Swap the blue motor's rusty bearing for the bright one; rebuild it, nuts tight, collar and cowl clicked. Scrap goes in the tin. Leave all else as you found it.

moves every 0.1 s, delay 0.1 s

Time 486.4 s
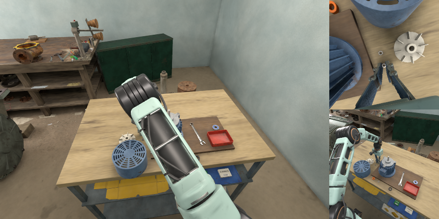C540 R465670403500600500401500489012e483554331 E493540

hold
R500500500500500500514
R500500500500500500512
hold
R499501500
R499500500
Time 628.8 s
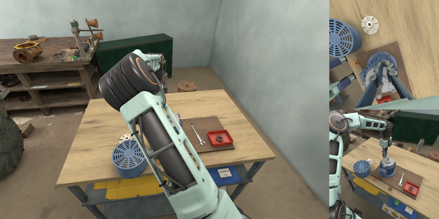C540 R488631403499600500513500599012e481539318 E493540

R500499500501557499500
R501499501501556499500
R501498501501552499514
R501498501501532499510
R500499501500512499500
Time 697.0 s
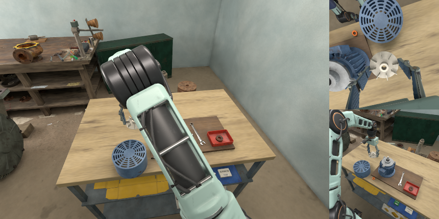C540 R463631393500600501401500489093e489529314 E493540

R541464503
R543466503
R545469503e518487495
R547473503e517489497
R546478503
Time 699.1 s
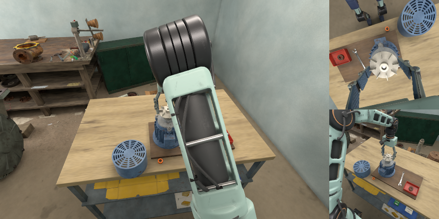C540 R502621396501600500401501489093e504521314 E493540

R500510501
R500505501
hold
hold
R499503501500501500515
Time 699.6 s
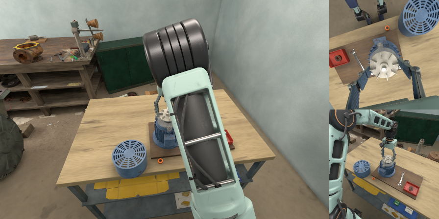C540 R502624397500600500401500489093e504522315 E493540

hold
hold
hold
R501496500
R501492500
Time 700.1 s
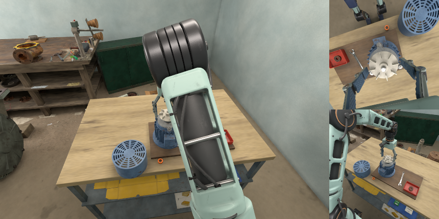C540 R502624396500600500401500490108e504522315 E493540

R500484500
R500477500
R498475495500500500460
R496479485499500500460
R492488471499500500460
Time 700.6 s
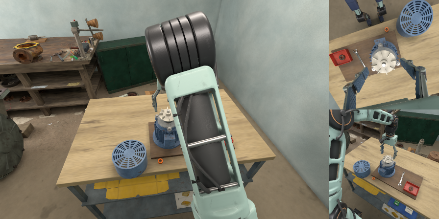C540 R502613393500600500401500490098e505518310 E493540

R489500461500499500460
R488511456500500500460
R489520456500500500471
R490527461e499492481
R491534466
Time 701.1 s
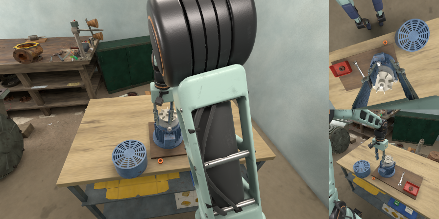C540 R496621372500600501401500489042e507509295 E493540

R492539471
R494542476
R495545480
R496547485
R498546490
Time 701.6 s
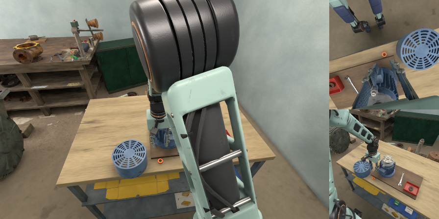C540 R493644360500600500401500489042e502512298 E493540

R499543494
R500534498
R500523499
R500512499
hold
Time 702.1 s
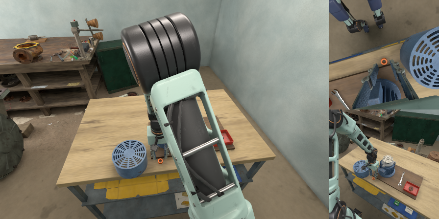C540 R492660358500600500401500489042e497519307 E493540

R500500500
hold
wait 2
R500506500
R500512500
R500517501
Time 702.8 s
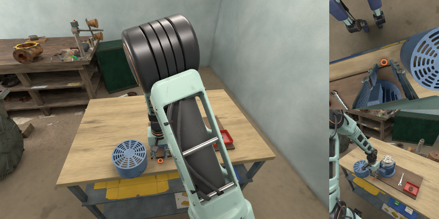C540 R492661358500600500401500489042e497520308 E493540

R500518501
R500514500e495509509
R500508500e496505505
R500504499e499503502
Re500501501
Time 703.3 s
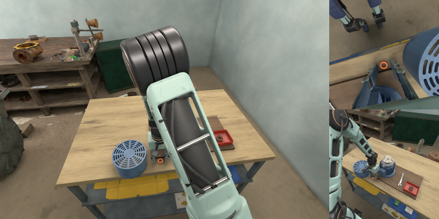C540 R492669358500600500401500489042e495524313 E493540

hold
R500500500500500500460
R500500500500500500460
R500500500500500500460
R500500500500500500466
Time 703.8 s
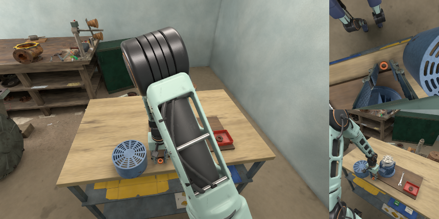C540 R492669358500600500401500489034e495524313 E493540

hold
hold
hold
hold
R500494500
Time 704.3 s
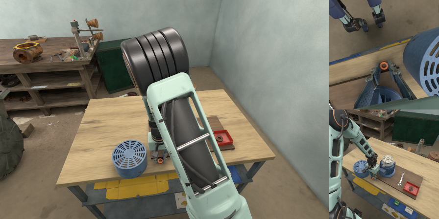C540 R492669358500600500401500489026e495524313 E493540

R500486501
R501470502
R501455504
R502447508
R503447512
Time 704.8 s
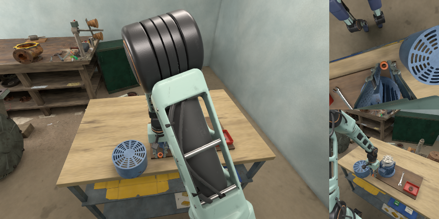C540 R493651360500600501401500489026e500515303 E493540

R504448517
R505450521
R506451525
R507454529
R509456533
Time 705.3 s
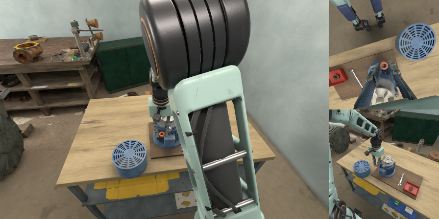C540 R496624371500600500401500489026e506510296 E493540

R510461536
R511466541e496512521
R511473543e494516527
R510485540500500500500
R509497532
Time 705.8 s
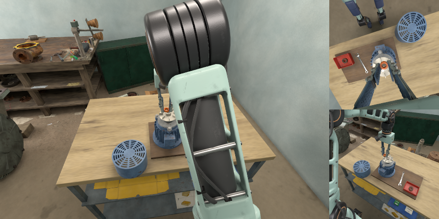C540 R501607392500600499401500489026e505516307 E493540

R505508518
R501513506
R500510500
hold
R500500500
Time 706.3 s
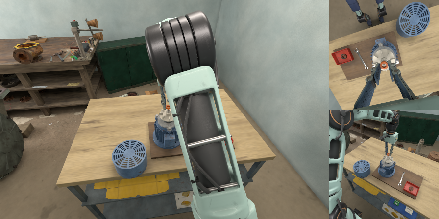C540 R502611396500600500401500489026e505519312 E493540

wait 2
R500504500
R500509500
R500512500
R500514500
R500512500
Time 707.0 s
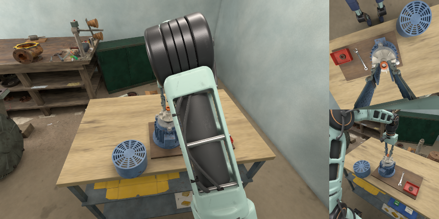C540 R502615396500600500401500489026e504520313 E493540

R500512500
R499510501
hold
hold
R499501501
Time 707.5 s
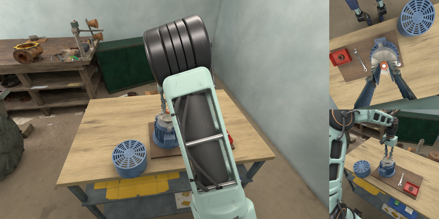C540 R502618397500600500401500489026e504520314 E493540

R499499501
R499498501
hold
hold
R499498501500500500516
hold
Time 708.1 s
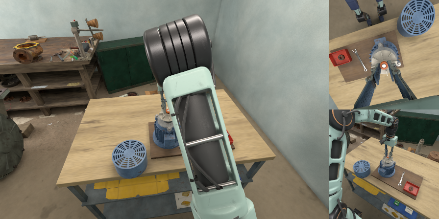C540 R502618396500600500401500489026e504520313 E493540

hold
hold
hold
hold
R500496500
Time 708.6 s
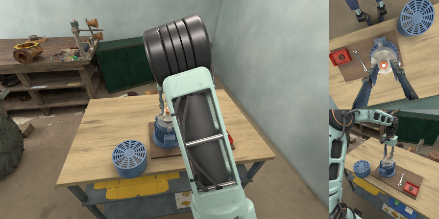C540 R502617396500600500401500489042e504520313 E493540

R500488500
R497482495502498498540
R491481485506495494540
R484486473509492489540
R477495462512489485540
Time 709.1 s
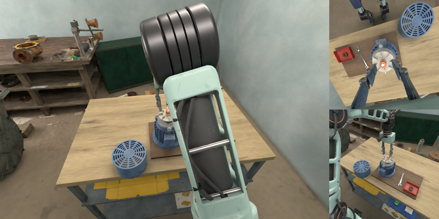C540 R499610390508599508402510483066e503514302 E493540

R473504456513488484540
R471509454513488484528
R473513456513488484500
R472516456513488483500
R472517457513488483500
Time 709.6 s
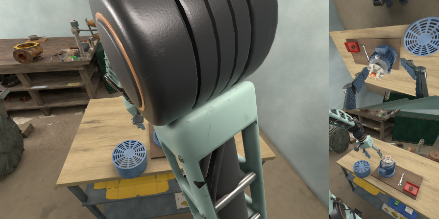C540 R484615366532587537415544469108e500507277 E493540

R472518458513489484500e470508470
R473520458513489484500
R473521459513488484500
R472523460513488484500
R472525460513488484500
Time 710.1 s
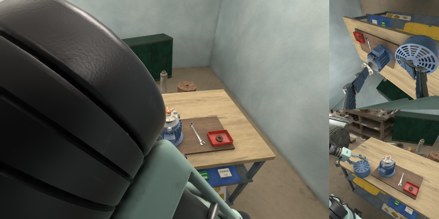C540 R469626344543563565441574468108e480516259 E493540

R472526462513489484500
R473528464513489485500
R473531465513488485500
R473533467513488484500e465560466
R474537472513488484500e468563477
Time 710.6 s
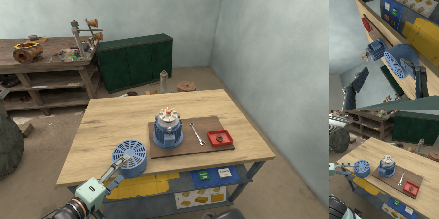C540 R454642324541530586472594481108e457544237 E493540

R477541481512489485500e471567487
R484541495512489486500e477567490
R493538511511489487500e481566499
R499529519508492490500
R502518519503496495500
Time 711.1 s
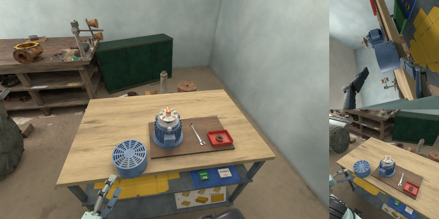C540 R448662323528501596499600500108e445579234 E493540

R502508512
R502502505499499500500
R501500501
R500500500
hold
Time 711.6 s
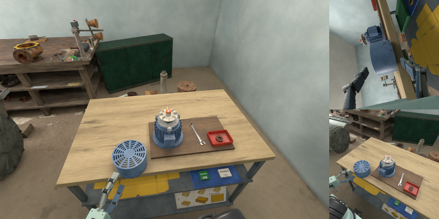C540 R448665326526500596500600500108e444582234 E493540

hold
R502500508
R505500514
R506500516
R504501512
R502500507
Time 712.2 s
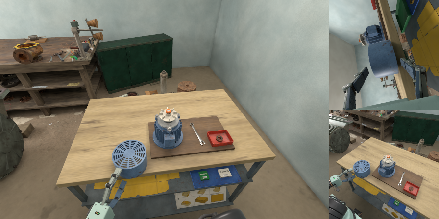C540 R450665332527500596500600500108e443582237 E493540

hold
R500500500
R500500500500500500472
hold
R500500500
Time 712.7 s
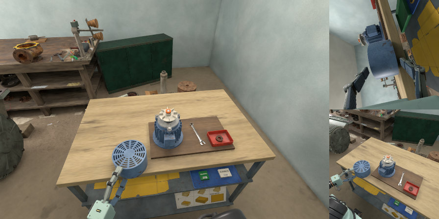C540 R450665332526500596500600500096e443582237 E493540

hold
hold
hold
hold
hold
R500494500
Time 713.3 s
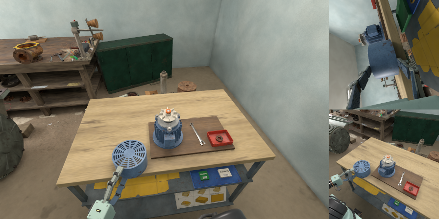C540 R450665332526500596500600500089e443582237 E493540

R500484500500501500500
R501468502500503500500
R503456504501506500500
R506450507501508500500
R509448510501508499500
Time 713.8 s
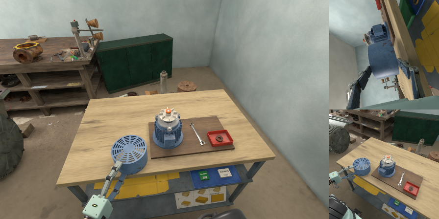C540 R451650333532501595499600499089e446565240 E493540

R512450514501508499500
R514452517502508500500
R516455520502508500500
R518457523501508500500
R520460526501508499500
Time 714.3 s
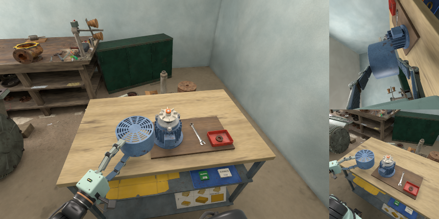C540 R459624342545501589499600499089e453544248 E493540

R522462529501508499500
R523466531501507500500
R526469533501507500500
R527474534501507499500
R528478537501508499500
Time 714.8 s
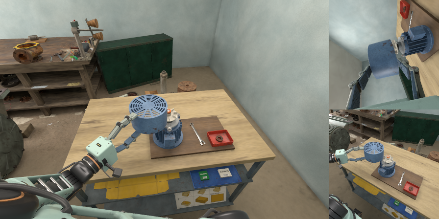C540 R471605359558501582500600500089e460534260 E493540

R529485538501508500500
R528494537501507500500
R523507530500505500500
R515518520500504500500
R508520509
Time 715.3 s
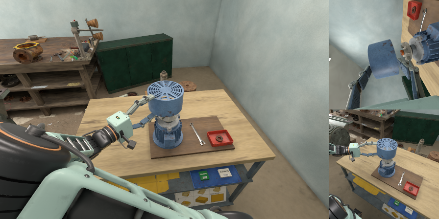C540 R485602378568501573499600500089e457537273 E493540

R502516503
R500509499500500500500
hold
hold
hold
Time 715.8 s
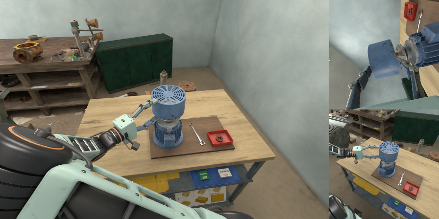C540 R486608379569500572499600500089e455541275 E493540

hold
R500510500500500498500
R500522501
R500533501500500498500
R500536500
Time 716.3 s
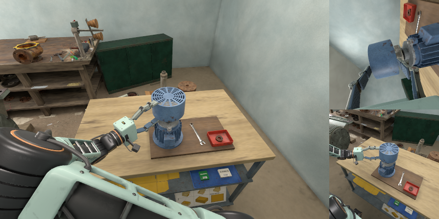C540 R487614379569499572501600500089e451548277 E493540

R500531500
R500523500
R500518500
R500515500
R500512500
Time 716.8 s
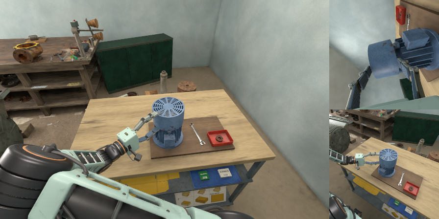C540 R486628380569499572502600500089e447558280 E493540

R500509500
R500506500
hold
hold
R500502501
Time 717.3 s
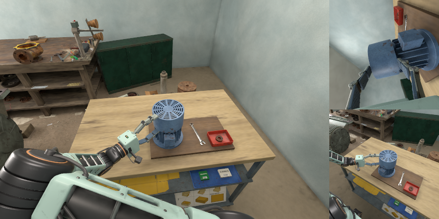C540 R486630380570498572501600501089e446560280 E493540

R500499501
hold
R500499501
hold
hold
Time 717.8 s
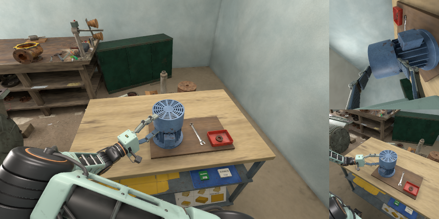C540 R486630379570500572500600500089e447559280 E493540

R500496501
R500493501
hold
R500497500
hold
hold
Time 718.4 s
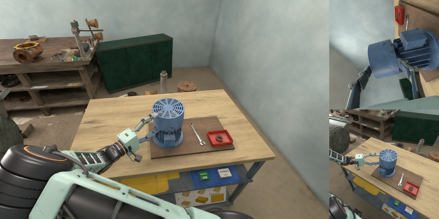C540 R486628379569499572501600499089e447557279 E493540

hold
R500502500
R500506500500500501500
R500508500
R500507501
hold
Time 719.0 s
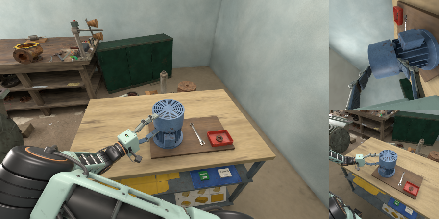C540 R486630379570500572500600500089e447559280 E493540

hold
R500501502
R500499502
R500498502
hold
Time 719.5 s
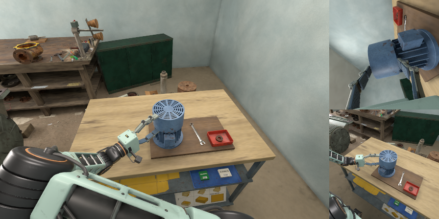C540 R487630379570500572500600500089e447559280 E493540

hold
R500498502499499500519
hold
hold
R500500500499500499500
hold
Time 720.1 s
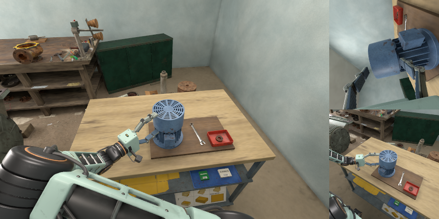C540 R487629380569500572500600500109e447558280 E493540

hold
R496500495
R489500488
R480500480
R473500473
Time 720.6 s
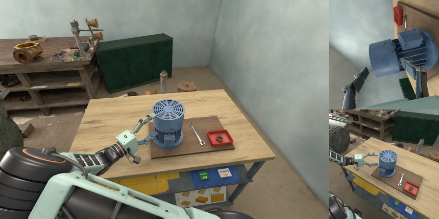C540 R483630376569500572501600499109e447557276 E493540

R475500474
R481500481
R490500490
hold
hold
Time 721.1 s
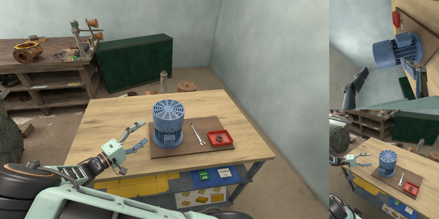C540 R473630366569500572501600499109e446557271 E493540

hold
hold
R500500500
hold
hold
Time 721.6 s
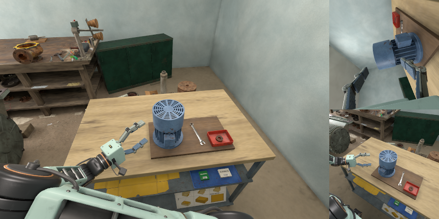C540 R474630366569500572501600499109e446557272 E493540

hold
hold
hold
hold
hold
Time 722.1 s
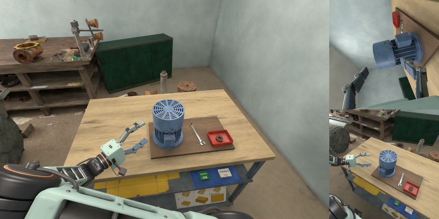C540 R474630366569500572501600499109e446557272 E493540

done
